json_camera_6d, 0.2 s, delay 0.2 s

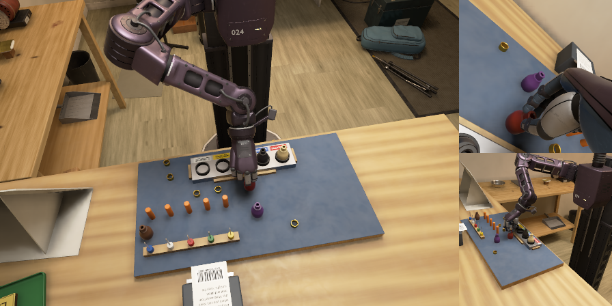R 52 61 753, 6 60 79, 6 79 -61, 6, tips 13 28 105, 20 46 106, 5 48 105, -8 34 55, -18 33 49. Base. Camera 719, -6 -59 -81
{"arm": {"position": [0.052, 0.061, 0.753], "rotation": [0.997, -0.082, -0.013, 0.057, 0.792, -0.608], "gripper": 0.006, "thumb": [0.013, 0.028, 0.105], "index": [0.020, 0.046, 0.106], "middle": [0.005, 0.048, 0.105], "ring": [-0.008, 0.034, 0.055], "little": [-0.018, 0.033, 0.049]}, "base": [0.000, 0.000, 0.000]}

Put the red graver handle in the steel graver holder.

{"arm": {"position": [0.050, 0.047, 0.741], "rotation": [0.997, -0.081, -0.013, 0.057, 0.792, -0.608], "gripper": 0.000, "thumb": [0.013, 0.035, 0.102], "index": [0.020, 0.043, 0.104], "middle": [0.005, 0.047, 0.105], "ring": [-0.008, 0.033, 0.052], "little": [-0.017, 0.033, 0.047]}, "base": [0.000, 0.000, 0.000]}
